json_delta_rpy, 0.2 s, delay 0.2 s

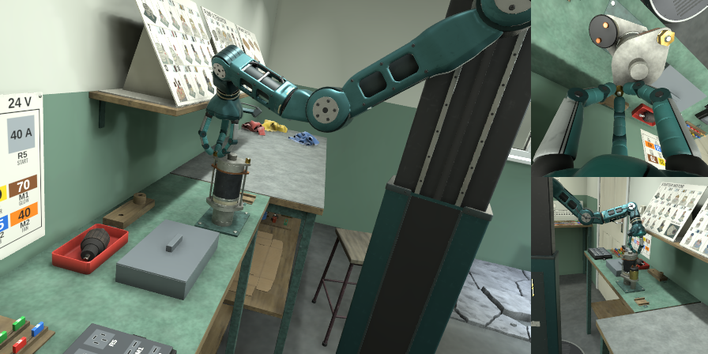R 46 -552 213, 2 -7 -100, 92 39 -1, 14, tips 0 -15 153, 13 8 153, -14 8 152. Base. Camera 821 -28 462, -86 -41 -31, -47 86 18

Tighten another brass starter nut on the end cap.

{"arm": {"grip": 0.00, "thumb": {"thumb_x": 0.0, "thumb_y": 15.0, "thumb_z": -5.8}, "index": {"index_x": -14.8, "index_y": -8.4, "index_z": -9.5}, "middle": {"middle_x": 12.0, "middle_y": -6.6, "middle_z": -9.4}}}
